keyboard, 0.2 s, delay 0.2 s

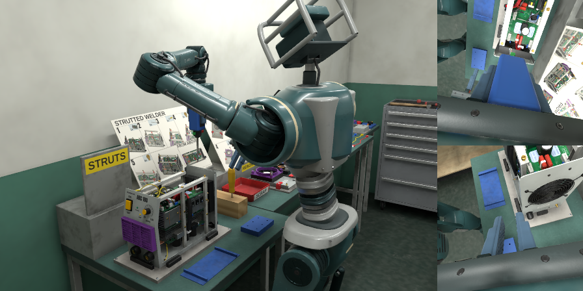R 53 425 1291, -45 73 -52, -76 -1 65, 19. L -76 240 1242, 0 100 1, -82 -1 58, 42. Base. Camera 1480, 0 26 97, 100 2 0

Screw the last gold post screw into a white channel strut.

R> d35 f30 w14 i2 q1 l2 L> d2 f11 s2 x10
